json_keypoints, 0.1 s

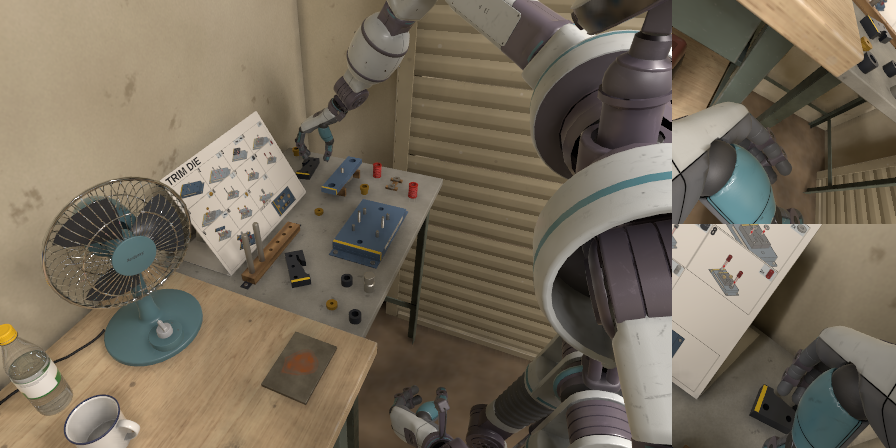R 707 -630 950, 2 1 -100, 100 -1 2, 51, tips 22 22 153, 30 93 155, 6 94 154. L 221 25 778, -20 -90 -39, -87 -2 48, 40, tips 21 -27 153, 30 -88 155, 6 -88 154. Base. Camera 211 596 1695, 26 -74 -62, -95 -31 -4
{"right": {"points": [705.0, -630.7, 1070.2, 671.5, -629.2, 949.7, 742.2, -630.2, 950.8], "thumb": [21.7, 22.4, 153.4], "index": [30.1, 93.4, 154.8], "middle": [5.9, 93.6, 154.4]}, "left": {"points": [245.4, 132.9, 825.5, 194.9, 24.7, 792.9, 247.7, 25.8, 763.6], "thumb": [21.3, -27.3, 153.1], "index": [29.7, -88.0, 154.9], "middle": [5.9, -88.1, 154.4]}, "base": [0.0, 0.0, 0.000]}

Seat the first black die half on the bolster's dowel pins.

{"right": {"points": [721.8, -642.9, 1066.5, 687.1, -642.8, 946.3, 758.2, -641.8, 946.8], "thumb": [21.7, 22.7, 153.4], "index": [30.0, 93.2, 154.8], "middle": [6.2, 93.7, 154.4]}, "left": {"points": [244.8, 132.6, 825.1, 194.3, 24.5, 792.5, 247.0, 25.5, 763.1], "thumb": [20.7, -27.1, 153.1]}, "base": [-0.2, -0.2, 0.000]}
